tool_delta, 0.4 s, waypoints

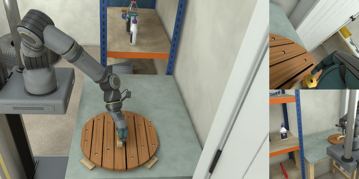R -5 680 635, 1 100 0, 39 0 -92, 19, tips 13 17 104, 12 61 105, 6 36 62. Base. Camera 759, 4 58 81, 100 -7 0

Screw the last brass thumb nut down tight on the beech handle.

R499497501501500376501t500500500i500500500m500500500
